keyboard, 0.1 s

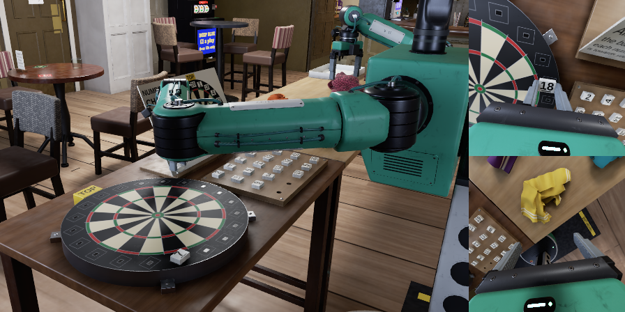R 415 286 1578, 0 100 -1, 86 0 50, 110. L -152 467 1118, 1 100 0, 50 0 87, 33. Base. Camera 545, 1 37 93, 100 -2 0

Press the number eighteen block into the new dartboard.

L> a22 s4 x33
